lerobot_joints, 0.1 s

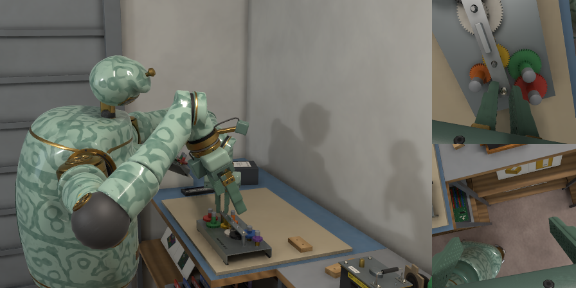R joints 111 75 -61 131 145 -121 80, 399 -293 316, 39 14 -91, 34 -94 0, 110. L joints 109 54 -107 128 117 -95 1, 397 213 93, 0 0 -100, -98 19 0, 15. Torso joints 274. Base. Camera 363 -1293 680, 1 97 -24, 100 -1 0
{"right_j1.pos": 110.7, "right_j2.pos": 75.1, "right_j3.pos": -61.4, "right_j4.pos": 131.1, "right_j5.pos": 144.6, "right_j6.pos": -121.1, "right_j7.pos": 80.4, "right_grip.pos": 100, "left_j1.pos": 109.3, "left_j2.pos": 53.7, "left_j3.pos": -107.0, "left_j4.pos": 128.1, "left_j5.pos": 116.7, "left_j6.pos": -94.7, "left_j7.pos": 1.1, "left_grip.pos": 14, "t1.pos": 274.2, "forward.pos": 0.0, "left.pos": 0.0, "turn_left.pos": 0.0}

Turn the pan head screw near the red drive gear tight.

{"right_j1.pos": 110.7, "right_j2.pos": 75.0, "right_j3.pos": -61.4, "right_j4.pos": 131.1, "right_j5.pos": 144.6, "right_j6.pos": -121.1, "right_j7.pos": 80.4, "right_grip.pos": 100, "left_j1.pos": 111.9, "left_j2.pos": 53.0, "left_j3.pos": -110.2, "left_j4.pos": 127.9, "left_j5.pos": 116.4, "left_j6.pos": -92.2, "left_j7.pos": 27.8, "left_grip.pos": 14, "t1.pos": 274.2, "forward.pos": 0.1, "left.pos": 0.0, "turn_left.pos": 0.0}
